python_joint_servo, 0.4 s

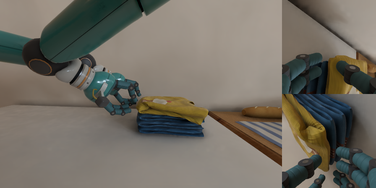R joints 133 -2 -108 62 75 -101 -21, 550 82 892, 62 -58 -53, -5 64 -76, 21, tips 0 -19 146, 12 19 147, -12 18 147. L joints 95 64 -73 94 -98 25 -17, 675 83 890, 55 -62 -56, 6 -64 77, 21, tips 0 19 146, 12 -18 147, -12 -18 147. Torso joints 393. Base. Head 6 9. Camera 189 9 978, 98 10 -15, 10 -100 0
right.servo_j([2.322, -0.042, -1.884, 1.086, 1.310, -1.768, -0.373])
right.gripper.move(0.021)
right.move_thumb(0.000, -0.019, 0.146)
right.move_index(0.012, 0.019, 0.147)
right.move_middle(-0.012, 0.018, 0.147)
left.servo_j([1.649, 1.125, -1.277, 1.633, -1.713, 0.428, -0.293])
left.gripper.move(0.021)
left.move_thumb(0.000, 0.019, 0.146)
left.move_index(0.012, -0.018, 0.147)
left.move_middle(-0.012, -0.018, 0.147)
torso.move(0.393)
base.move(0.000, 0.000, 0.000)
head.move(0.098, 0.149)

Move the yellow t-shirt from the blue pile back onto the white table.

right.servo_j([2.332, -0.048, -1.838, 1.052, 1.316, -1.746, -0.370])
right.gripper.move(0.029)
right.move_thumb(0.000, -0.024, 0.146)
right.move_index(0.012, 0.023, 0.147)
right.move_middle(-0.012, 0.023, 0.147)
left.servo_j([1.690, 1.159, -1.288, 1.649, -1.704, 0.515, -0.315])
left.gripper.move(0.029)
left.move_thumb(0.000, 0.024, 0.146)
left.move_index(0.012, -0.023, 0.147)
left.move_middle(-0.012, -0.023, 0.147)
